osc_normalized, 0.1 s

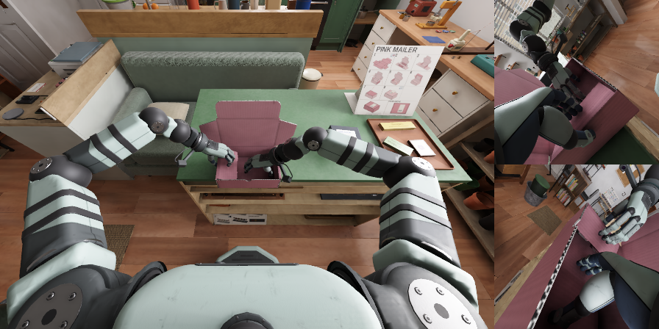R 451 -45 863, 2 3 -100, 22 98 3, 81, tips 13 -9 102, 18 89 104, 3 90 105, -11 90 102. L 459 92 918, 1 -9 -100, -2 100 -9, 35, tips 13 -14 104, 17 -60 104, 3 -63 104, -10 -64 103. Base. Head 0 57. Camera 118 0 1442, 54 0 -84, 0 -100 0

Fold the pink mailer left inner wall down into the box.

[0.000, -0.002, 0.000, 0.000, 0.000, 0.000, -1.00, 0.000, 0.000, 0.000, 0.000, 0.000, 0.000, 0.000, 0.000, 0.000, 0.000, 0.000, 0.000, 0.002, -0.001, -0.051, 0.071, 0.002, 0.002, 0.07, 0.000, 0.013, 0.000, -0.002, -0.007, 0.001, 0.000, 0.000, 0.000, 0.000, 0.000, 0.000, 0.000, 0.000, 0.000, 0.000, 0.000]
